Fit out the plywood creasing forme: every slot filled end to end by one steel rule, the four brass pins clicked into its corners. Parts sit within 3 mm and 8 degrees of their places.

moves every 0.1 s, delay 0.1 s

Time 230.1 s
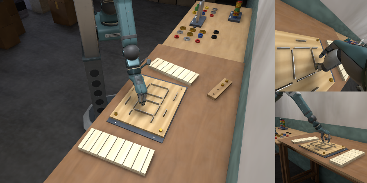C542 R503671427500600500529500404014t515527625i515567626m506544574e476550508

R553500521500490500500
R552500521500490500500
R552500521500490500500
R552500521500490500500
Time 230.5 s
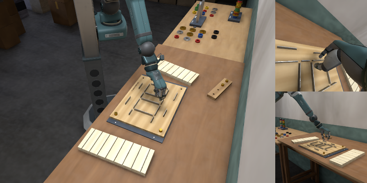C542 R527671437500600500545500411014t515527625i515567626m506544574e486550511

R552500521500490500500
R552500521500490500500
R552500522500491500500
R552500522500491499500
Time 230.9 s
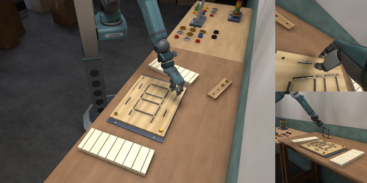C542 R546671444499600500557500418014t515527625i515567626m506544574e495553515

R552500522500491499500
R552500522500491500500
R552500521500491500500
R552500521500491500500
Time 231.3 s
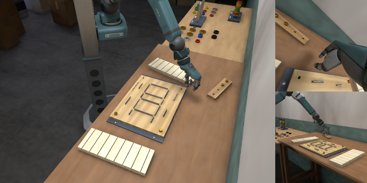C542 R571671454500600500569500428014t515527625i515567626m506544574e505557519

R551500522500492499500
R551499522500492499500
R551499521500492499500
R550501521500493500500
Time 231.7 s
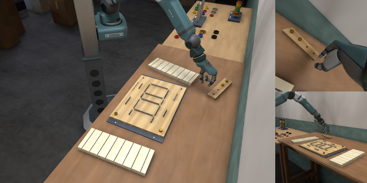C542 R592671463500600500578500437014t515527625i515567626m506544574e514564522

R549503521500493500500
R545506520500494499500
R538510517500495499500
R526515511500496499500
